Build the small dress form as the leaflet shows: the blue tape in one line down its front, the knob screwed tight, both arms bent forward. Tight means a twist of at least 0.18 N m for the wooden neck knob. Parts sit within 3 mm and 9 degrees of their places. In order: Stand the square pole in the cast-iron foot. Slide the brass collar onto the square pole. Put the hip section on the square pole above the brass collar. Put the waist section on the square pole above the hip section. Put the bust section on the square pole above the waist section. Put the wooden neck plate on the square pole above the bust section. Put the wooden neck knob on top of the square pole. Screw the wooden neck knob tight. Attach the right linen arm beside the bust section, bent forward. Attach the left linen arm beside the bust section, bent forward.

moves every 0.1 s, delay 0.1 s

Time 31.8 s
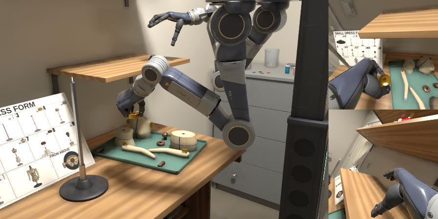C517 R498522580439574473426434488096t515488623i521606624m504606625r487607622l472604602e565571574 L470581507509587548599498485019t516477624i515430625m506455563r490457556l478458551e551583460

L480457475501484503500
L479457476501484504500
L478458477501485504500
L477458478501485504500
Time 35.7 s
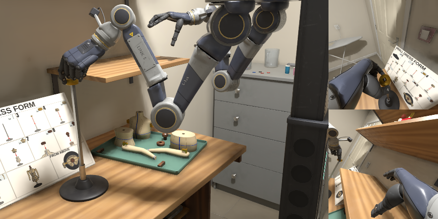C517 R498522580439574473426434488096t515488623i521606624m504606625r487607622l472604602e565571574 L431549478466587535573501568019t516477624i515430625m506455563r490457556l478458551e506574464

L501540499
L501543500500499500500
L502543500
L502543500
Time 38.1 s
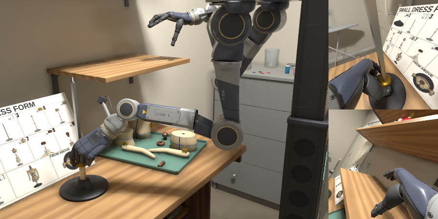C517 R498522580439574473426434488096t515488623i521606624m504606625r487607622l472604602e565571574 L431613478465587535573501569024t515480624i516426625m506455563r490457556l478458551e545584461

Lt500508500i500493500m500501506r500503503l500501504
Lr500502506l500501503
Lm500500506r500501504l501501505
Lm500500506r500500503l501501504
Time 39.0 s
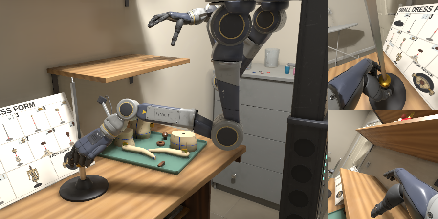C517 R498522580439574473426434488096t515488623i521606624m504606625r487607622l472604602e565571574 L431613478465587535573501569035t515488624i516420625m506457574r490460564l478460558e545584461

L507484493r500500502
L509478491l501501501
L509478491
L508484493
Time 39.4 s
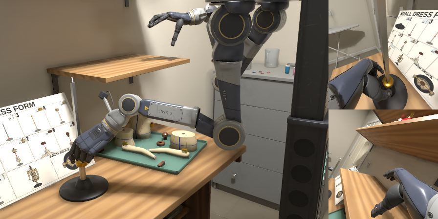C517 R498522580439574473426434488096t515488623i521606624m504606625r487607622l472604602e565571574 L434606475465587535573501569035t515488624i516420625m506457574r490460566l479461560e547584461

L504492496
L501498499
hold
hold
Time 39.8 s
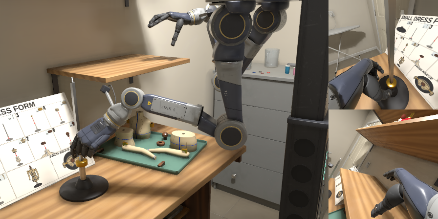C517 R498522580439574473426434488096t515488623i521606624m504606625r487607622l472604602e565571574 L435603474465587535573501569035t515488624i516420625m506457574r490460566l479461560e547584461

hold
Li499499500
Lt500502501i500495501m500500504r500500501
Lt500510501i502488501m499497520r500502512l500501504
Lt500518500i504481500m498475542r498488541l500499525
Lt500520498i505481498m498452544r496461554l497476546
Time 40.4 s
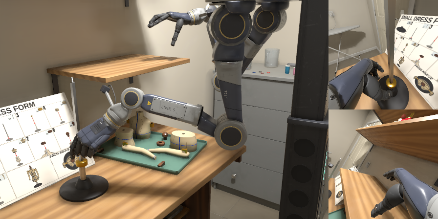C517 R498522580439574473426434488096t515488623i521606624m504606625r487607622l472604602e565571574 L435603474465587535573501569052t515497625i517408627m505453596r490462581l479463567e547584461

Lt500515498i504487498m499442530r497435541l491443540
Lr499450518l493440520
Lm500480501r501473501l496461500
Lm500493499r501487498l500484495
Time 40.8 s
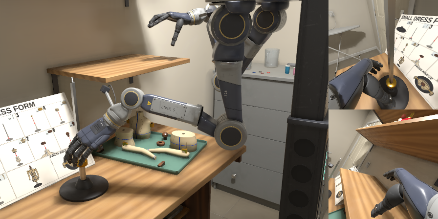C517 R498522580439574473426434488096t515488623i521606624m504606625r487607622l472604602e565571574 L435603474465587535573501569096t515512623i521394624m504396626r487402623l472404606e547584461

L502499500l500492496
L510498499500504499500
L520498499501509498500
L527497500501513496500
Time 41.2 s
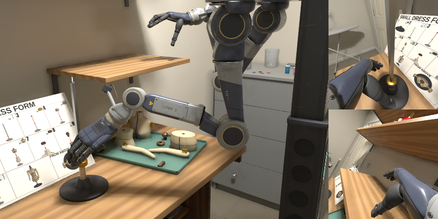C517 R498522580439574473426434488096t515488623i521606624m504606625r487607622l472604602e565571574 L439603474469587538577500564096t515512623i521395624m504394625r488393622l472396602e551583461

L531497502501516496500
L530498505502517496500
L526499507503518496500
L522500510503519497500
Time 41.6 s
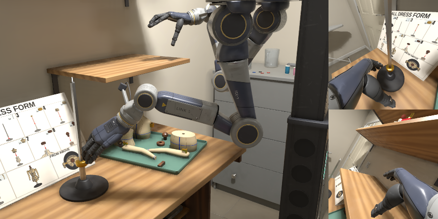C517 R498522580439574473426434488096t515488623i521606624m504606625r487607622l472604602e565571574 L452602477485587546590493542096t515512623i521395624m504394625r488393622l472396602e558582462

L520501512502519497500
L518501513502518497500
L516501515503518498500
L515502517503518498500
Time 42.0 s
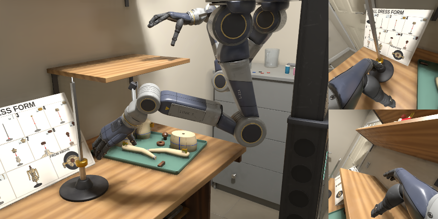C517 R498522580439574473426434488096t515488623i521606624m504606625r487607622l472604602e565571574 L460603483502586551598489515096t515512623i521395624m504394625r488393622l472396602e559582462

L514502519502519498500
L513502520502519498500
L513502521503518498500
L513502523502518499500
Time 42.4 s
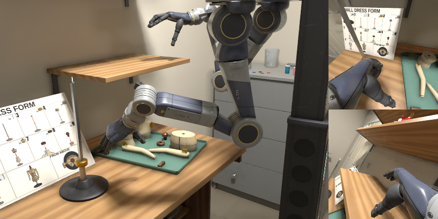C517 R498522580439574473426434488096t515488623i521606624m504606625r487607622l472604602e565571574 L466604493519584551598486486096t515512623i521395624m504394625r488393622l472396602e556583462

L514502524502519499500
L514502524502519499500
L513502525501518499500
L514502525500518498500
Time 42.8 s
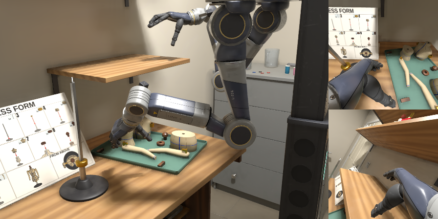C517 R498522580439574473426434488096t515488623i521606624m504606625r487607622l472604602e565571574 L472605504534582545590485459096t515512623i521395624m504394625r488393622l472396602e551583461

L515502526501519499500
L515502526503518500500
L517502527504518500500
L518502526505517501500
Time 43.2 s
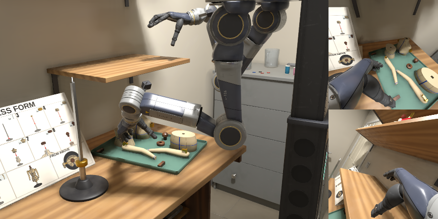C517 R498522580439574473426434488096t515488623i521606624m504606625r487607622l472604602e565571574 L478606514546581537577486437096t515512623i521395624m504394625r488393622l472396602e546584461

L518503526506517501500
L518503526506517501500
L520502526506518501500
L521502525506518501500
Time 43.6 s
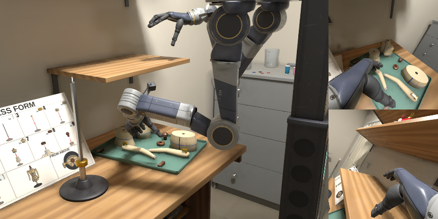C517 R498522580439574473426434488096t515488623i521606624m504606625r487607622l472604602e565571574 L487607527554579529554494416096t515512623i521395624m504394625r488393622l472396602e541584462

L521503525505517501500
L521503524504517501500
L522503523504518501500e483498503
L523503522504518501500e482498503
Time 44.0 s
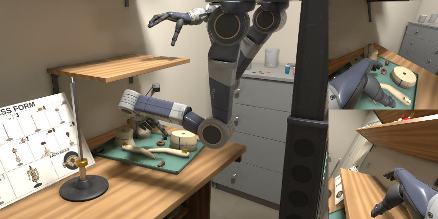C517 R498522580439574473426434488096t515488623i521606624m504606625r487607622l472604602e565571574 L496609538560578518529500404096t515512623i521395624m504394625r488393622l472396602e535583463

L522504520503518501500
L523505519503518501500
L522505518502518501500
L521506516501518501500
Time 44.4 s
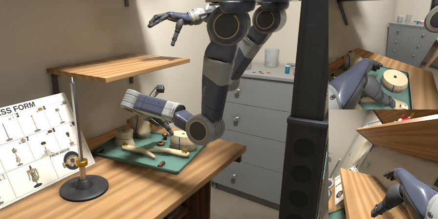C517 R498522580439574473426434488096t515488623i521606624m504606625r487607622l472604602e565571574 L506611547562578504501504400096t515512623i521395624m504394625r488393622l472396602e527582467

L520506513501518501500
L519507510501518501500
L517508508500518502500
L514508506499518503500
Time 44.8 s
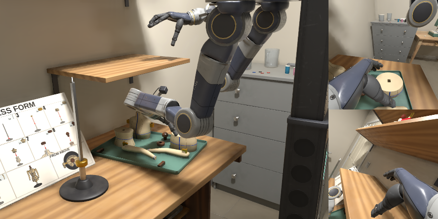C517 R498522580439574473426434488096t515488623i521606624m504606625r487607622l472604602e565571574 L513615552559580487473504404096t515512623i521395624m504394625r488393622l472396602e519579473

L512508503498517503500
L509507501498513502500
L505505500499509501500
L503503499499505501500
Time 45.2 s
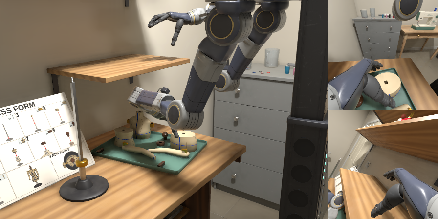C517 R498522581439574473426434488096t515488623i521606624m504606625r487607622l472604602e565571574 L517618552552581473453501412096t515512623i521395624m504394625r488393622l472396602e514575479

hold
hold
hold
hold
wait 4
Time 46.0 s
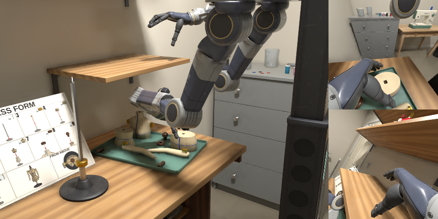C517 R498522580439574473426434488096t515488623i521606624m504606625r487607622l472604602e565571574 L517618552552581472452500412096t515512623i521395624m504394625r488393622l472396602e514575479

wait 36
L501507499
L501515499
L501518499
L501515499
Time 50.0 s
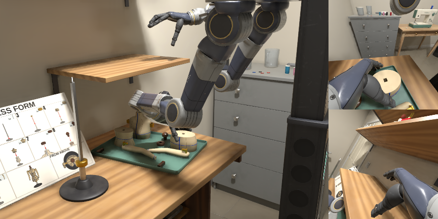C517 R498522580439574473426434488096t515488623i521606624m504606625r487607622l472604602e565571574 L517624552552581471452500412096t515512623i521395624m504394625r488393622l472396602e514575480

L501509499
hold
hold
Lt500491501i500504501m500505500r500504500l500503502
Lt500490501m500506500r500505500
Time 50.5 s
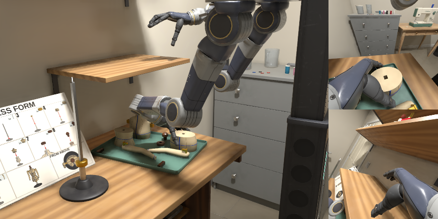C517 R498522580439574473426434488096t515488623i521606624m504606625r487607622l472604602e565571574 L517626552552581472452500412096t515512623i521395624m504394625r488393622l472396602e514575480

Lt500491501i500506501l500503502
Lt500493500i500506500m500506500r500504500l501504502
Lt500493500m500506500r500504500
Lt500493500i500504500m500506500r500504500l500504502
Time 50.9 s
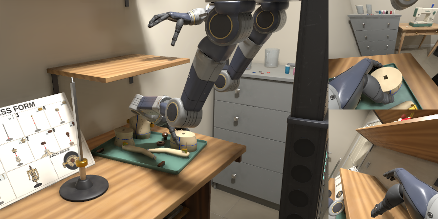C517 R498522580439574473426434488096t515488623i521606624m504606625r487607622l472604602e565571574 L517626552552581472452500412083t515500624i521403626m504401625r488399622l472400605e514575480

Lt500499500i500505500m500506500r500504500l500503501
Li500505500m500501500r500504500l500503501
Lt500490500i500503500m500502500r500507500l500505502
Lt500481500i500503501m500502500
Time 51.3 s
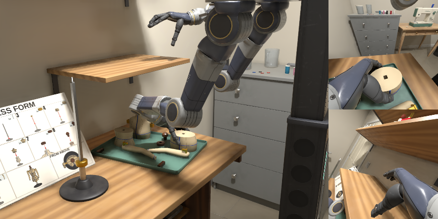C517 R498522580439574473426434488096t515488623i521606624m504606625r487607622l472604602e565571574 L517626552552581472452500412079t515500624i521406625m504405625r488406622l472405607e514575480

Lt501475499i500506501m500504500
Lt501479499i500509501m500506500
Li500511501m500508500r500503500
hold
Lt500481499
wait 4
L500500499
hold
hold
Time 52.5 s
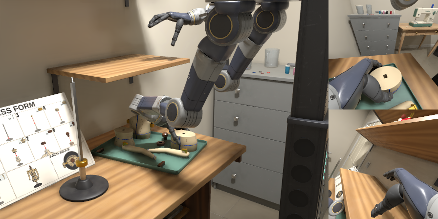C517 R498522580439574473426434488096t515488623i521606624m504606625r487607622l472604602e565571574 L517626552552581472452500412076t515495624i521405625m504404625r488408622l472408608e514575480

L500488499
L500476498
L501473492502495499500
L500475484503490497500
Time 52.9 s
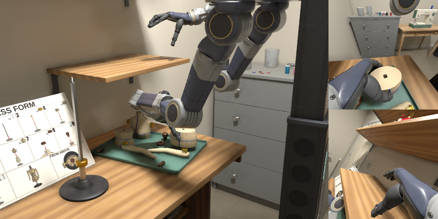C517 R498522581439574473426434488096t515488623i521606624m504606625r487607622l472604602e565571574 L517618551553581474455501411076t515495624i521405625m504404625r488408622l472408608e516577477

L495479477504487497500
L489482473504484497500
L482483471503483497500
L476481472503482497500
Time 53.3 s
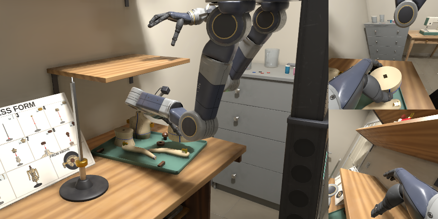C517 R498522580439574473426434488096t515488623i521606624m504606625r487607622l472604602e565571574 L513610541560580493477508403076t515495624i521405625m504404625r488408622l472408608e527582466

L472477472502482498500
L471473472501482499500
L471469472501482499500
L472466473501482499500
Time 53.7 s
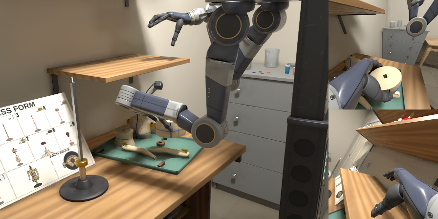C517 R498522580439574473426434488096t515488623i521606624m504606625r487607622l472604602e565571574 L500598529561578513506512401076t515495624i521405625m504404625r488408622l472408608e534583463

L475462474500483499500
L479458474500483499500
L484455475500483499500
L487454475499483498500
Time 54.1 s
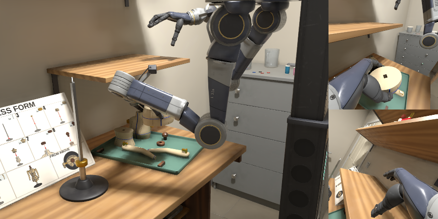C517 R498522580439574473426434488096t515488623i521606624m504606625r487607622l472604602e565571574 L491580518556578529533512406076t515495624i521405625m504404625r488408622l472408608e533583462

L488453476499484498500
L488453476499486498500
L485454476499487498500e467491488
L481456476498487498500e462487475
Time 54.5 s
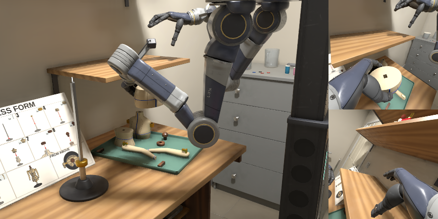C517 R498522580439574473426434488096t515488623i521606624m504606625r487607622l472604602e565571574 L485560507550577540554510416076t515495624i521405625m504404625r488408622l472408608e523581460

L476461475497488498500e459483470
L471465475498490498500e459478471
L465469476498491499500i499511501m501507500e463474468
L461472478498492499500e467470463
